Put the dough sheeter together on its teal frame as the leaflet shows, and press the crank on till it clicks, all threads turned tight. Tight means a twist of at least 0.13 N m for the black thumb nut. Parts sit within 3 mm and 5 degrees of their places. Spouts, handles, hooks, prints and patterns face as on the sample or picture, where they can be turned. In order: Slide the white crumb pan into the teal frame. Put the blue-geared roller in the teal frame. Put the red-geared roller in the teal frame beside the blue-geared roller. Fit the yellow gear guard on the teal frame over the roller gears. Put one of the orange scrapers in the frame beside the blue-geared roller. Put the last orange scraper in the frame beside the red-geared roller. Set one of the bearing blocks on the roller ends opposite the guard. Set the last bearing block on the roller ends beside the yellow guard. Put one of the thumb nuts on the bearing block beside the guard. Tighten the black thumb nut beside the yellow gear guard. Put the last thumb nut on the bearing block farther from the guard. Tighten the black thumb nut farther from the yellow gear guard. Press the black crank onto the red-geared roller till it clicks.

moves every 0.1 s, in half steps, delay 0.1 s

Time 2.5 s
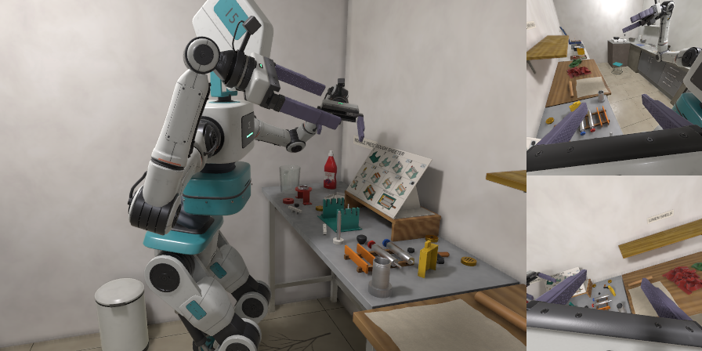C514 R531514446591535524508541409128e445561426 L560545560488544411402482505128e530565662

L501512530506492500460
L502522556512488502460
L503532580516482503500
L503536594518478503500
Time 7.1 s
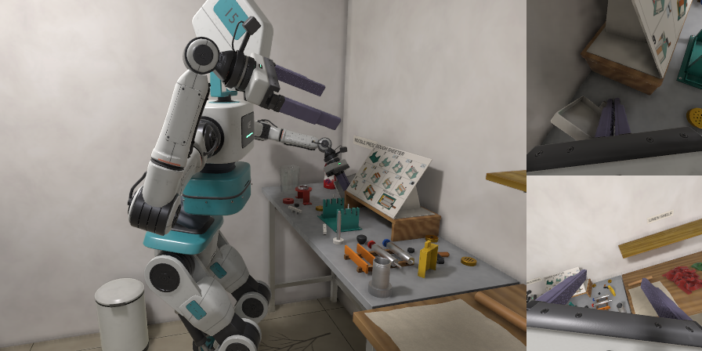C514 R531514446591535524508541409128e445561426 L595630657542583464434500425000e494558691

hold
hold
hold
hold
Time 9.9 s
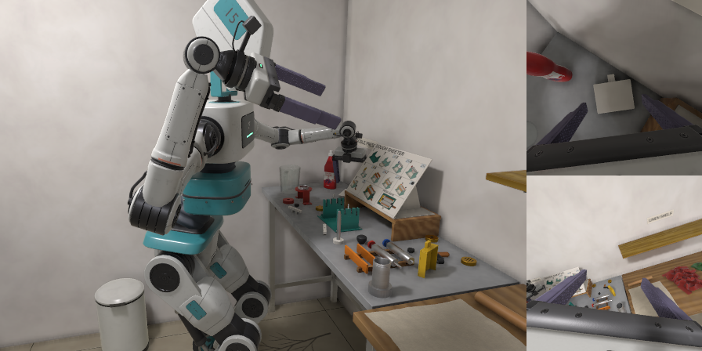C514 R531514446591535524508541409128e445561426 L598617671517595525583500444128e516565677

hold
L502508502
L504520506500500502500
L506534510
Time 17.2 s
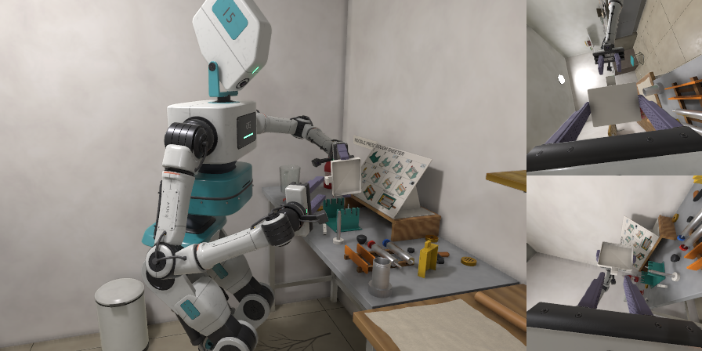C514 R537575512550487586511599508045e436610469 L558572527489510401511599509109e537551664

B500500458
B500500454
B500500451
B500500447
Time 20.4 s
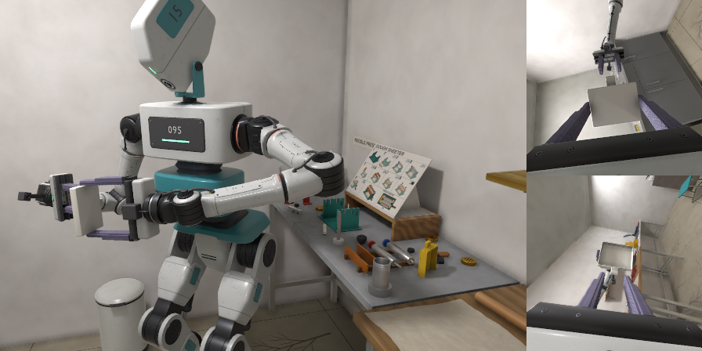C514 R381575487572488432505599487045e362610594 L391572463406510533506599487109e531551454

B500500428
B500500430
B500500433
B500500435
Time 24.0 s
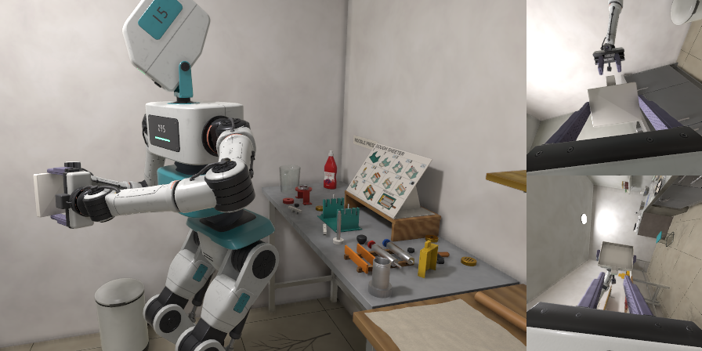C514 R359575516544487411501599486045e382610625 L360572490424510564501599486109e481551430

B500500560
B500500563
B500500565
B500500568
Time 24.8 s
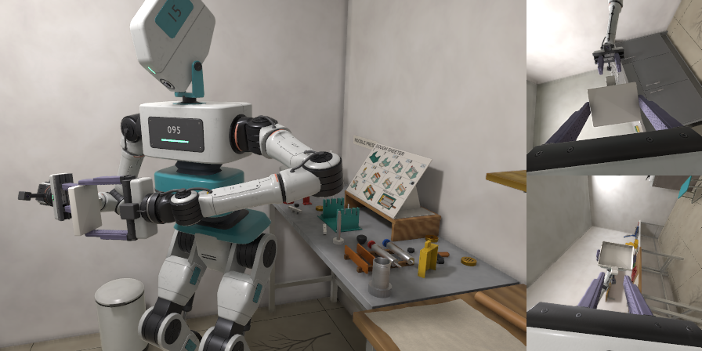C514 R385575484576487436506599488045e362610594 L396572460404510528507599488109e530551453

B500500578
L500500500 B500500580
B500500582
B500500583
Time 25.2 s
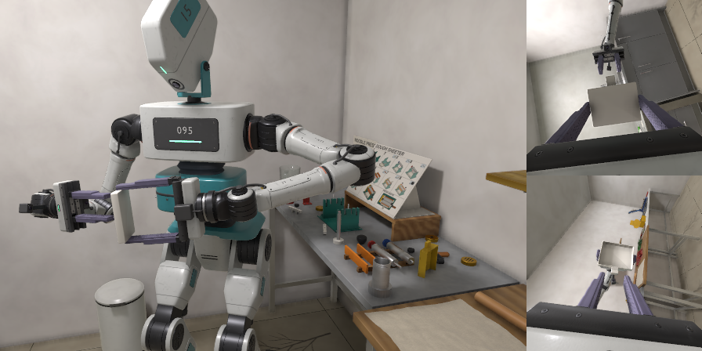C514 R406575470589487456509599489045e357610572 L422572450401510504509599490109e553551475

B500500584
B500500585
B500500585
B500500586
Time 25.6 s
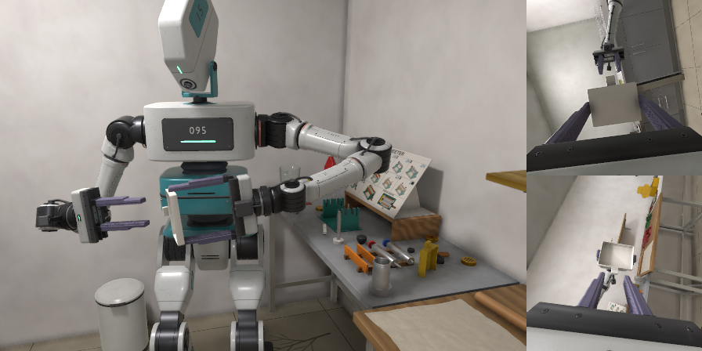C514 R434575462598487484512599492045e358610542 L455572447404510475512599493109e575551513

B500500587
B500500587
B500500586
B500500586
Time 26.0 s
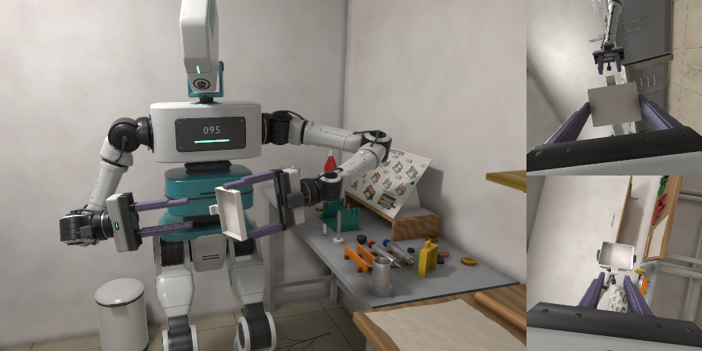C514 R458575461599487507513599495045e364610524 L481572452412510453513599496109e582551539

B500500587
B500500586
B500500585
B500500584
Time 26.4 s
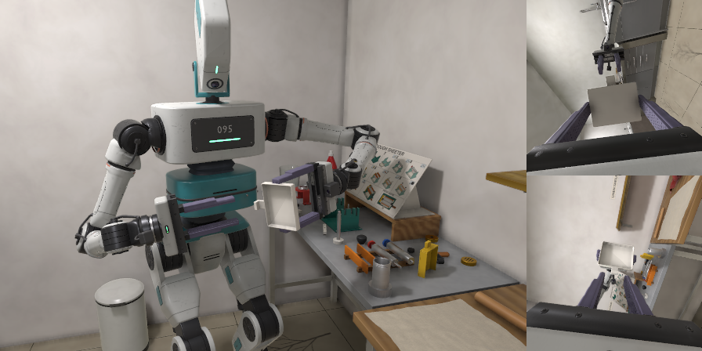C514 R484575466594487533514599499045e377610503 L509572464427510432514599499109e584551575

B500500583
B500500582
B500500580
B500500579
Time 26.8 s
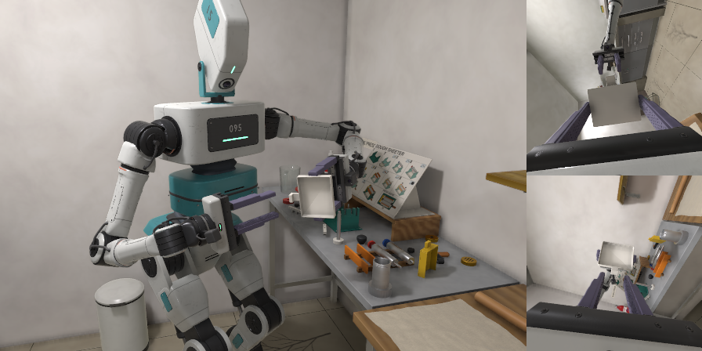C514 R507575478582487555514599502045e394610487 L532572482447510416514599503109e576551609

B500500577
B500500575
B500500573
B500500571
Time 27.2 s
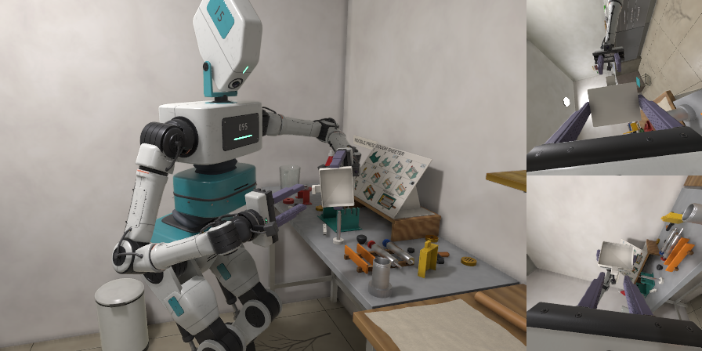C514 R524575494567487573513599505045e413610476 L548572504468510406513599506109e561551637

B500500568
B500500566
B500500563
B500500560
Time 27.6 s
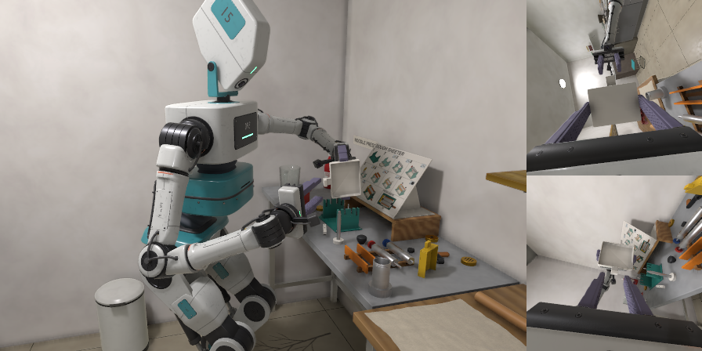C514 R537575511551487585511599508045e432610470 L558572525488510401511599509109e543551659

B500500557
R500500498 B500500555
L500500498 B500500551
B500500548
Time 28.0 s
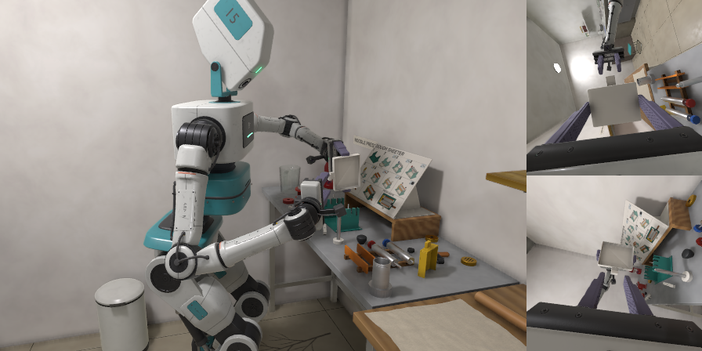C514 R544575527535487593510599510045e448610468 L562572545506510401509599510109e524551674

B500500545
B500500541
B500500537
B500500534
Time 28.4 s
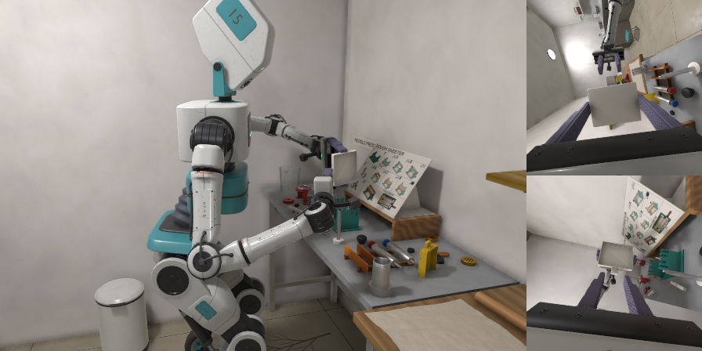C514 R548575539522487597508599511045e461610469 L564572560519510402508599511109e508551683

B500500530
B500500526
B500500522
B500500519
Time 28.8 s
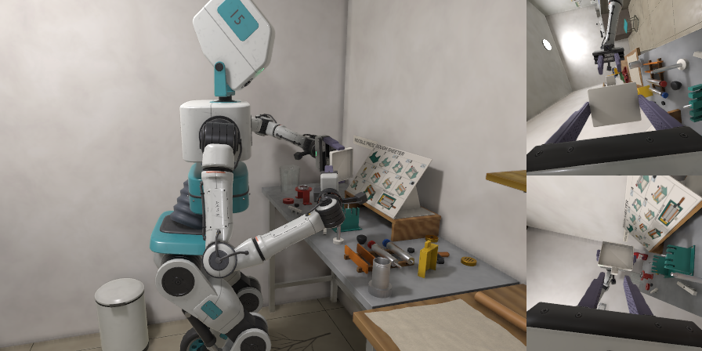C514 R550575549513487598507599512045e471610471 L563572571528510405507599512109e494551689

L500500498 B500500515
R500500498 L500500498500502500500 B500500511
B500500507
hold
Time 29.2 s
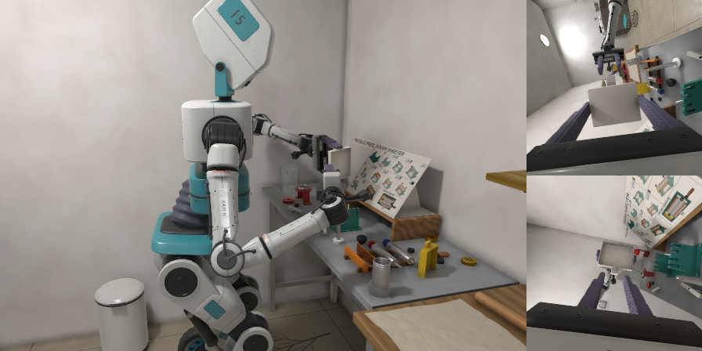C514 R550575552510487599507599512045e474610472 L563572574531510405507599512109e490551690

hold
hold
R502498510
R503498522
R505496534500500502500
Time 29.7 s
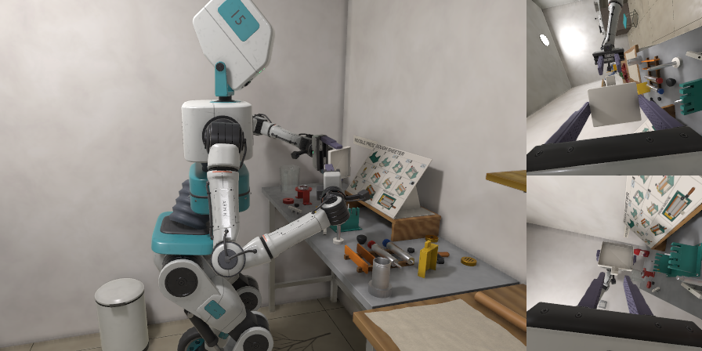C514 R550575553510488599507599512045e475610472 L563572574531510405506599512109e490551690

R505494542
R505494540500500502500
R503496534
R503496528
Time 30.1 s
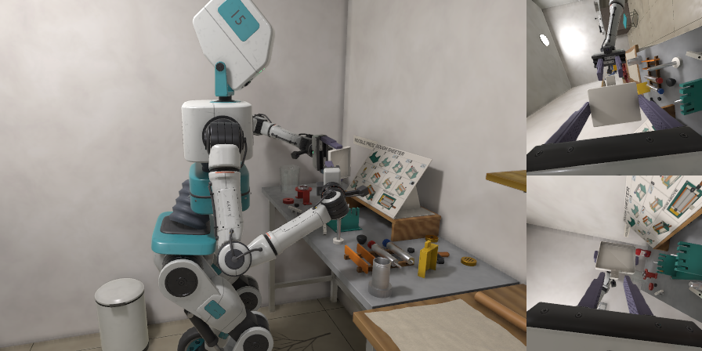C514 R551574562509488599506599512045e478611475 L563572574531510405506599512109e490551690

R501498522
R502498514
R500500508
R500500504
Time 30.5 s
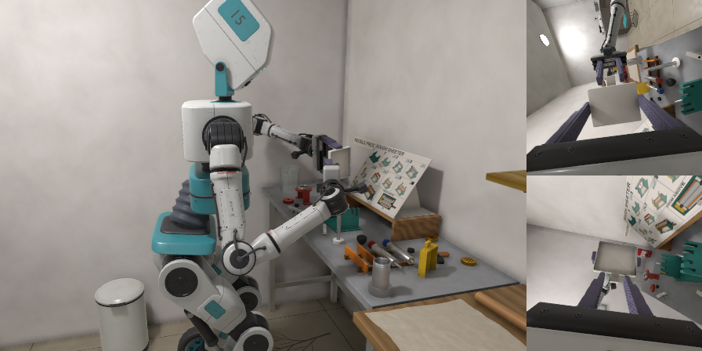C514 R552574566510488599505599512045e480611477 L563572574531510405507599512109e490551690

hold
hold
R500500500500500500469
hold
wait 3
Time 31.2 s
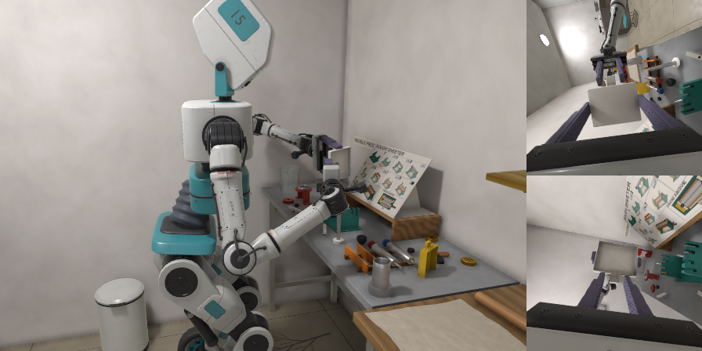C514 R552574567510488599505599512045e480612477 L563572574531510405506599512109e490551690

hold
hold
hold
L500500500500500500519
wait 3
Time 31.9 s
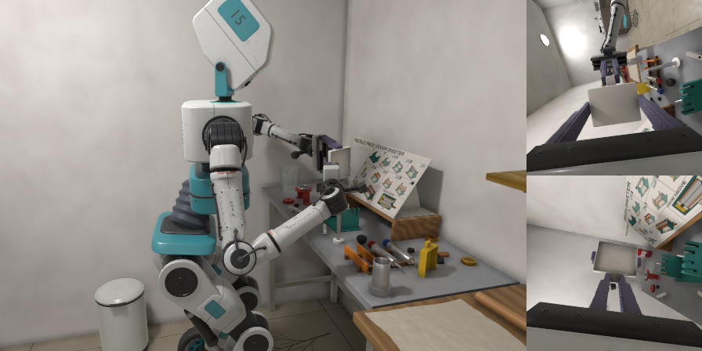C514 R552574567510488599505599512020e480612477 L563572574531510405506599512109e490551690

hold
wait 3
L498500504
L496500514
L491498528e480484513
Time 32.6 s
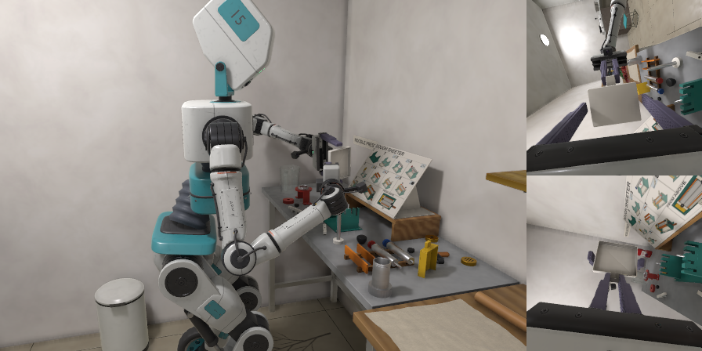C514 R552574567510488599505599512020e480612477 L563572575531510405506599512128e489551691

L484496543500500498500
L484496551508504488500
L488502552519508475500
R502498504496500500500 L496508546532512455500
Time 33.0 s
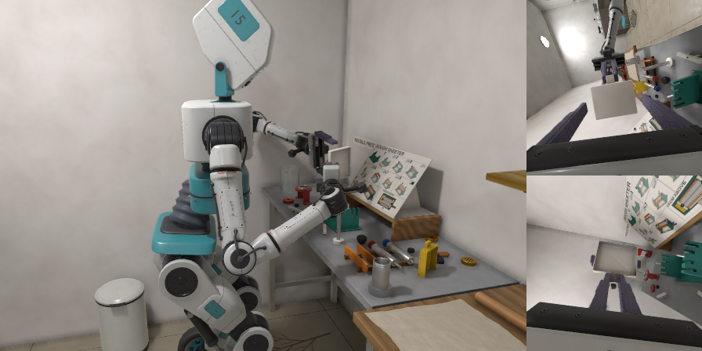C514 R552574567510488599505599512020e480611477 L560572583530511405510598515128e483547694

R502498510490502496500 L505512542542516435500
R503496520478504491500 L509516540551518426460
R507494532464506489500e563476476 L511518540555518422460
R511492540455508484500e589466479 L511516540555520422460
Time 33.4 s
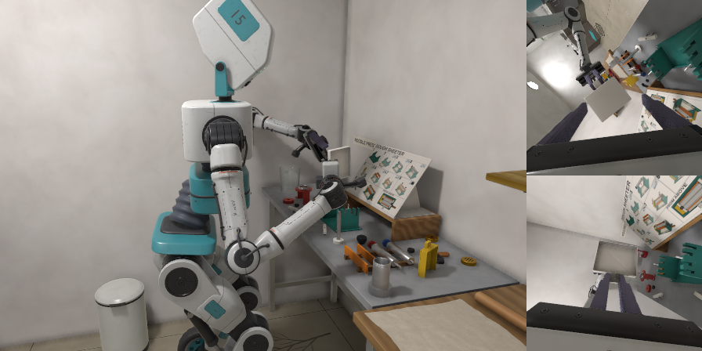C514 R552573569511496599508600503020e484610474 L561574593528526408553576538128e479543696

R510490544451508482500e606456490 L513516540553520424500
R509494542451508482500e614450508 L513516540553522424460
R509500536451510482500e611448528 L513514540555524426460
R505508530449510482500 L515512541557526428467
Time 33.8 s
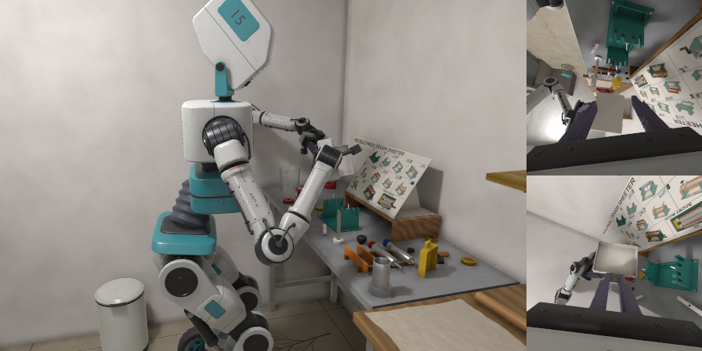C514 R554572580519534592521590462020e512598474 L564578603537545418590505543062e475540697

R499518526449510482500 L513514540556530432500
R495530520449508482500 L513514542556534434500
R489540516451508482500 L511514542558538436500
R484550509451508482500 L511514540558542440500
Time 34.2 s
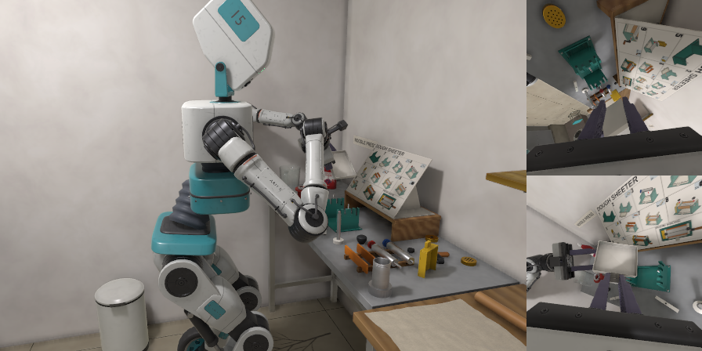C514 R554577585532563570527565429020e531586487 L567581612545555430583445510040e471539698

R478558503449508482500e552440558 L511512540560546444500
R474566499449508484500e554418554 L511514542562548446500
R470570497449508484500e550412562 L511512542564548448500
R472570495453508484500e537422571 L511514542568548452500
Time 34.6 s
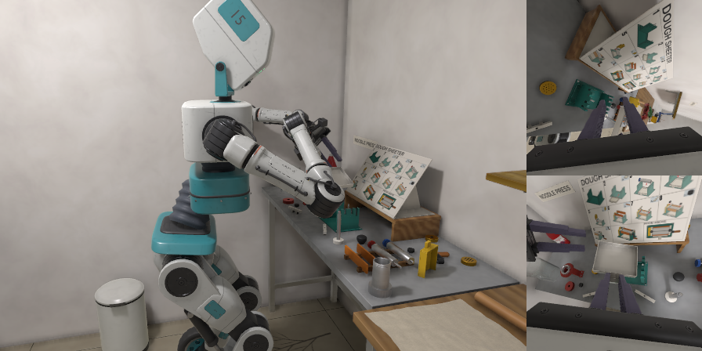C514 R550588586544579544528534410020e539575496 L569583620548564440552424461040e471539698

R478564495458506487500e524436571 L511512542570548454500e502488500
R486558498470504491500e512454552 L513512542570550454500e498488500
R494550500486502498500e507468522 L512510544570550454500
R500540500494500500500e506482502 L513510540566546458500
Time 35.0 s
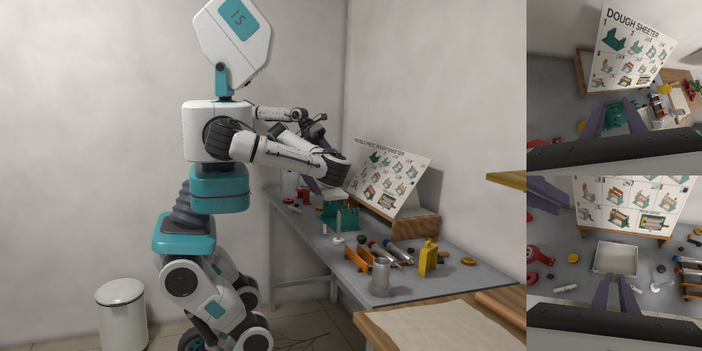C514 R546602585554582516525502403020e545561510 L571586630554572457503447415040e471537698

R502526500e504488498 L511508536559540462500
R500514502e502492500 L509504528547532472500
R500506500e502496496 L505502518531520481500
L504502508514510491500
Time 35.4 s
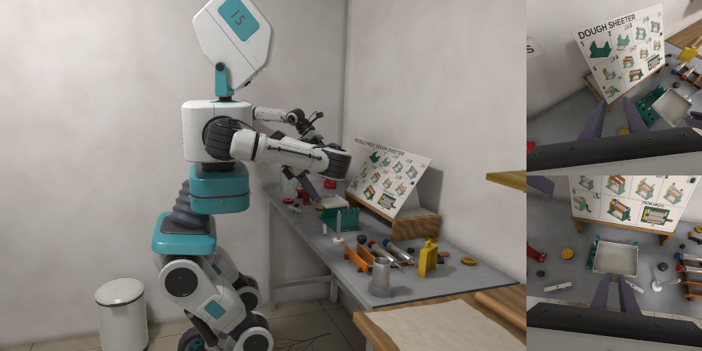C514 R546609585555583514525500403020e546558511 L574588638564572472464495407040e468537699

L502502502504504496500
hold
hold
hold
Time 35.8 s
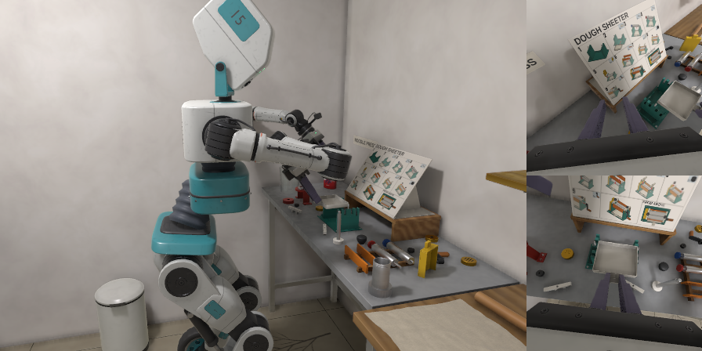C514 R546609585554583514525500403020e546557511 L574588639565571472461500408040e468537699

R504506502e502496498
R510516504e502490500
R522530507e504486494
R526544509502500502500e500498494
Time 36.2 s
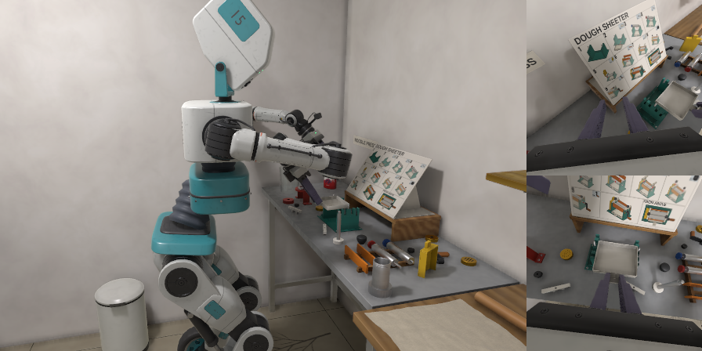C514 R548610586555582513525499403020e546556511 L574588639565571472461500408040e468537699

R526554509502500504504
R524554507
R518548507 L500500500
R514544504
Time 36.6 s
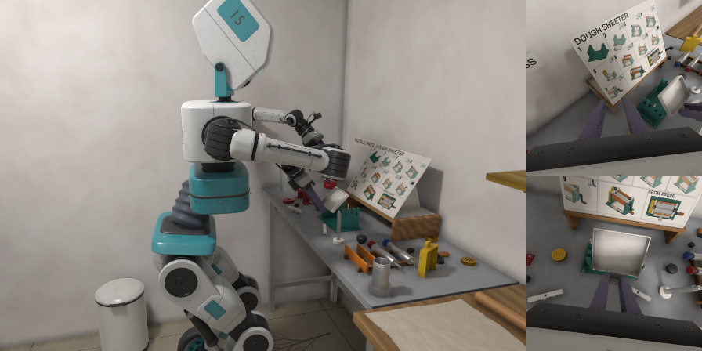C514 R552620587556582512523499403021e546558511 L574588638565571472461500408040e468537699

R508544504
R506540502
R504524500
R504514500
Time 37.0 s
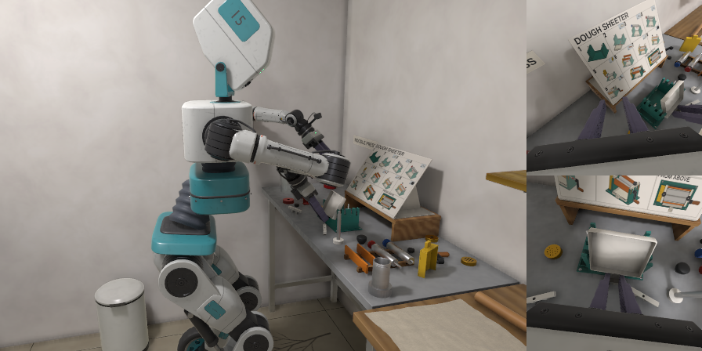C514 R554629588554583514525500403020e545562510 L574588639565571472461500408040e468537699

hold
R500502500
hold
hold
R498498502502498500500
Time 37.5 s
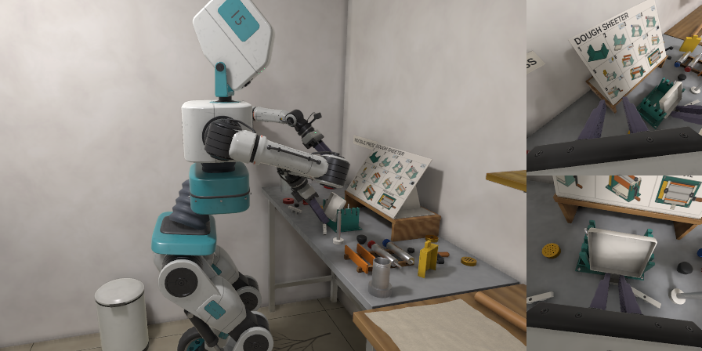C514 R554630588554583514525500403020e545563509 L574588639565571472461500408040e468537699

R496496504502496502500
R496496502500498506500
R498498500498500510500
R500502500495500518500
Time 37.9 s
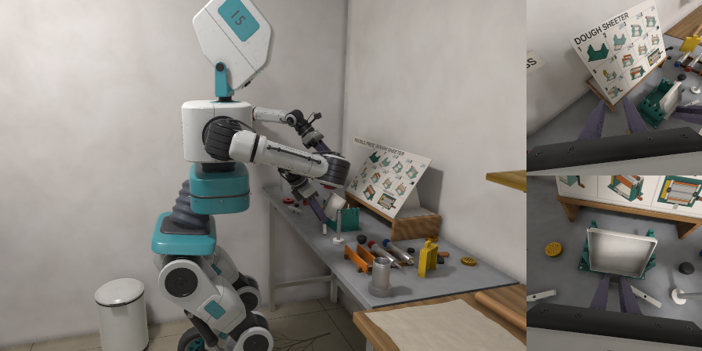C514 R554629589551585515526501403020e545562509 L574588639565571472461500408040e468537699

R498502500493500528500
R498500498493500534500
R498500500493500534500
R496500500491500536500
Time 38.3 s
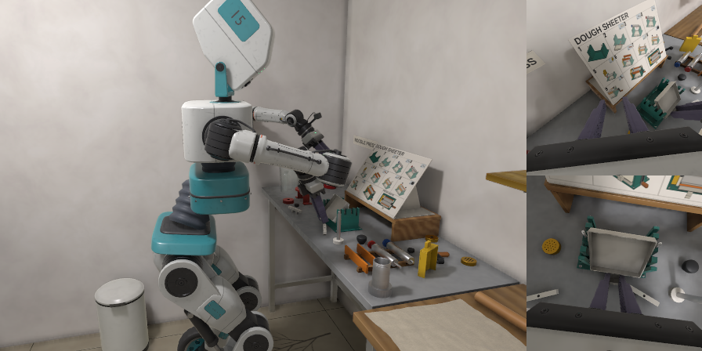C514 R553629588529595510525502403020e546561508 L574588639565571472461500408040e468537699

R496500500491500536500
R496500500491500536500
R496500498491500536500
R496500500491500534500
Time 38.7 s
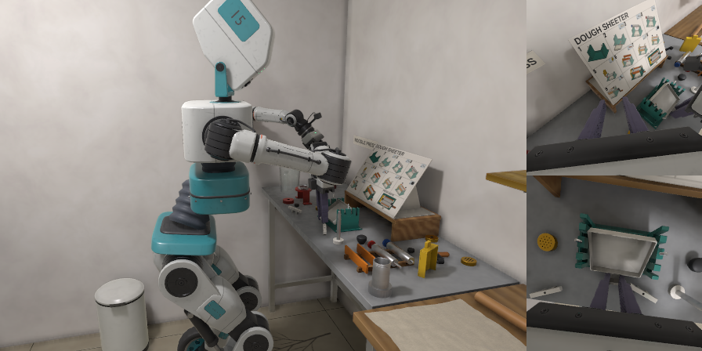C514 R552629588505600504525502403020e545560510 L574588639565571472461500408040e468537699

R498500500491500534500
R498500500491500536500
R498500498491500536500
R498500498491500532500
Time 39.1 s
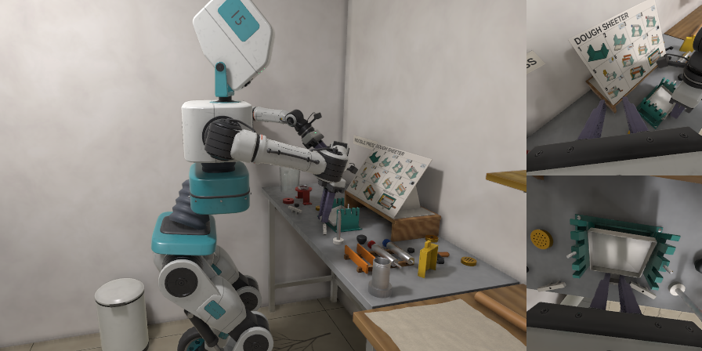C514 R552629588477597497525503403020e544561518 L574588639565571472461500408040e468537699

R498500500493500530500
R498500500493500528500
R500500498493500522500
R504500500496500510500
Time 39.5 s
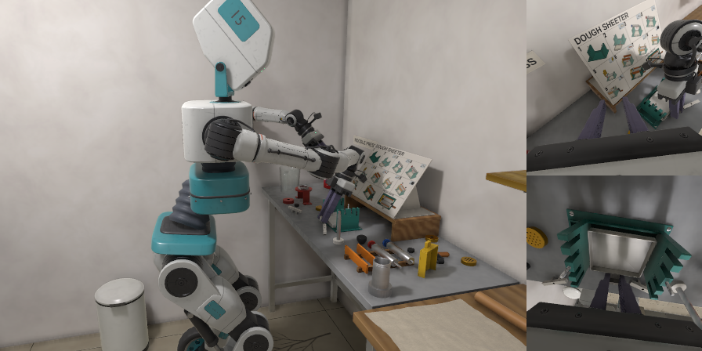C514 R551629588454588491524503403020e540560532 L574588639565571472461500408040e468537699

R506504500498500502500
R508506500
R506506500
hold
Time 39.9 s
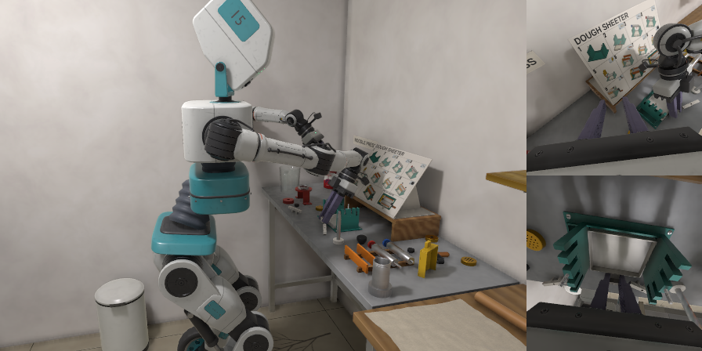C514 R552630588453588490524502403020e539560535 L574588639565571472461500408040e468537699

R502502500
hold
hold
R502500500500500500520
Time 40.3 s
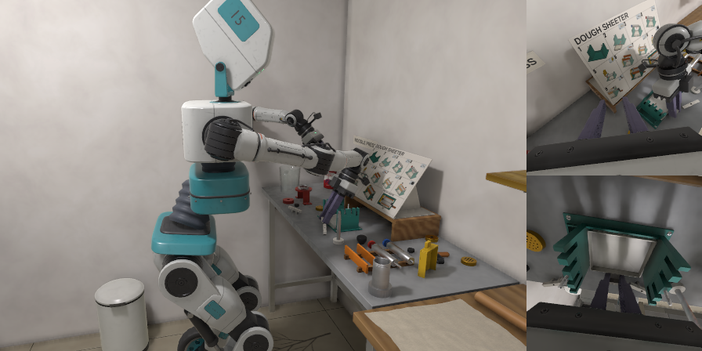C514 R552630588453588490524502403020e539560536 L574588639565571472461500408040e468537699

hold
hold
hold
hold
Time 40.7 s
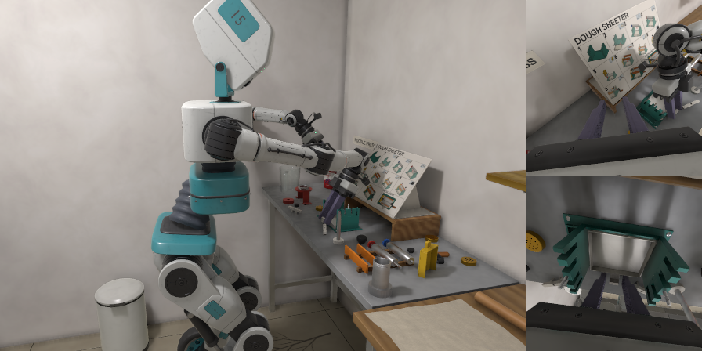C514 R553630588453588490524502403040e539560536 L574588639565571472461500408040e468537699

hold
R500498500 L500498502
R502486500 L502490506
R504470502 L504480512
R506444502 L507460522
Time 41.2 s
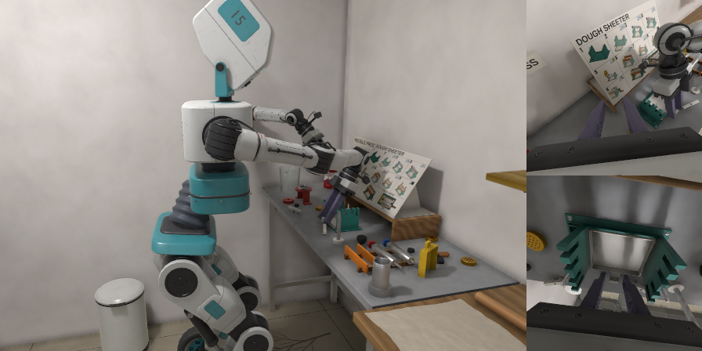C514 R553628588453588491524503403040e539559536 L574586639565571472461500408040e467537699

R510420500 L509444530
R516412493506494498500 L509432538
R523418483512484496503e523448465 L506428544
R531430467520470491500e530442441 L492434550
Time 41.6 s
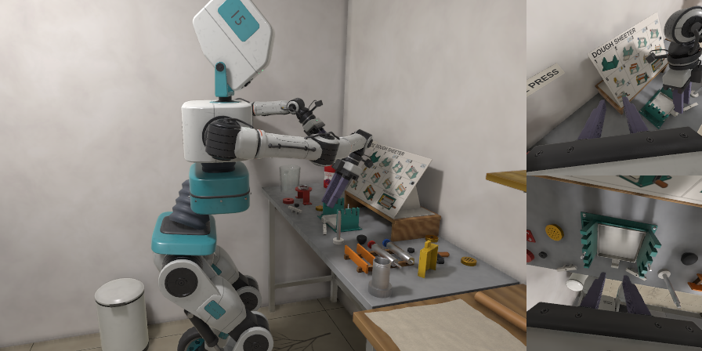C514 R557609587455589492530506405040e543549531 L576572648565571472461500408040e465535699

R540442451530456487500e531454415 L478448553
R546456432541440483500e526474381 L474464545
R555466420549430480500 L479480531
R557474416549428478500 L487492516
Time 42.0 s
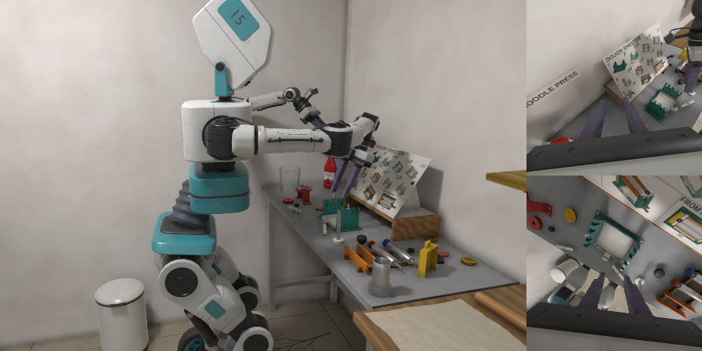C514 R565600575467595501563522425043e548542515 L572563657565570472461500408040e460534700

R557478416547432478500
R555484414541438477500
R555488410535444479500
R555494408527452481500
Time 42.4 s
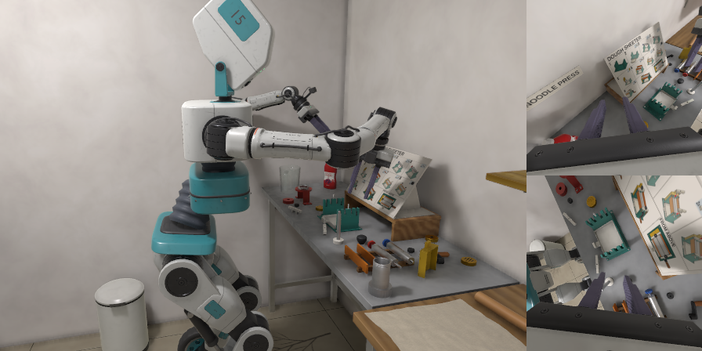C514 R577595556480596520593525473043e547543487 L571563658565570472461500408040e458534700

R555498408521460483500
R553504408517468485500
R553506406515472485500
R551510408511474484500
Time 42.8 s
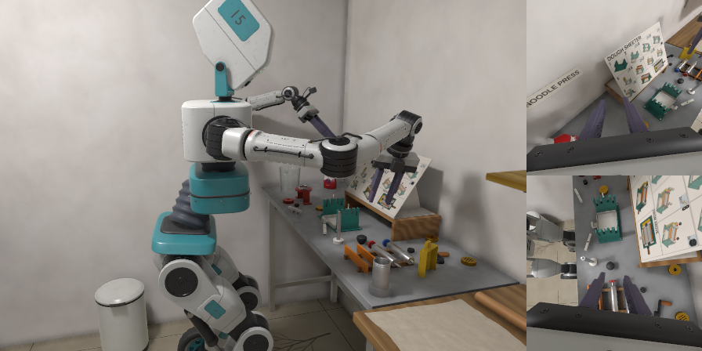C514 R591595533486594531599513506043e540545469 L571563658565571472461500408040e458534700

R549516414511476484500
R541526429508480486500 L500500502
R530536445506486490500
R519550465504492494500
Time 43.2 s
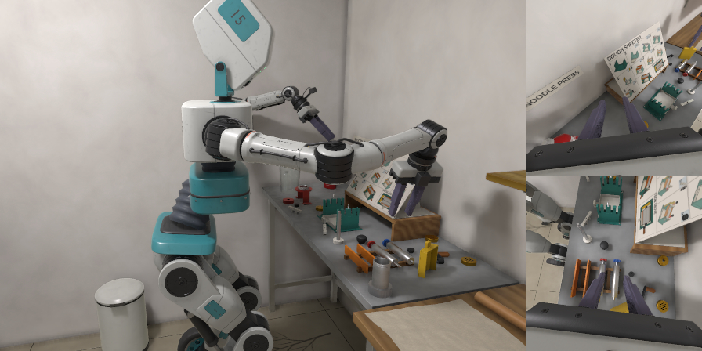C514 R599599518490593536598503521043e538547465 L571563658565571472461500408040e458534700

R511560482502496496500
R504562494
R502556498
R500540500
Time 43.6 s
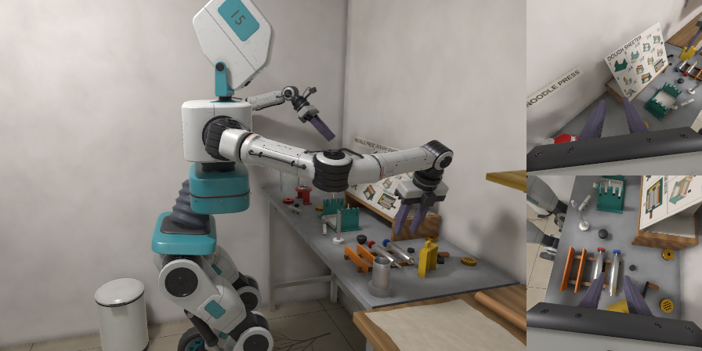C514 R601612514491592537597500523043e536552464 L571563658565571472461500408040e458534700

R500526500
hold
hold
R500500500
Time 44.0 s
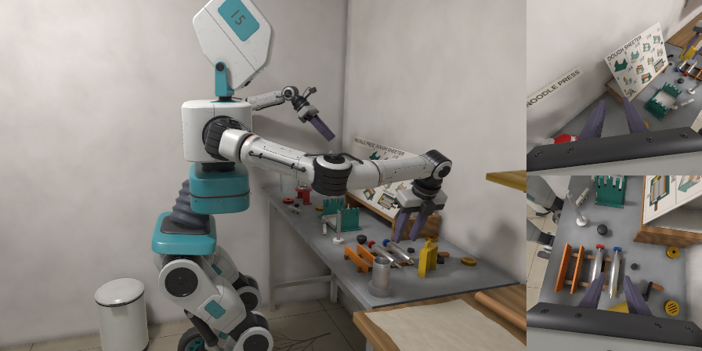C514 R601617515491593537597500523043e536554465 L571563658565571472461500408040e458534700

hold
R500502500
R498510504500498500500
R498520508
R498530514
R497538518
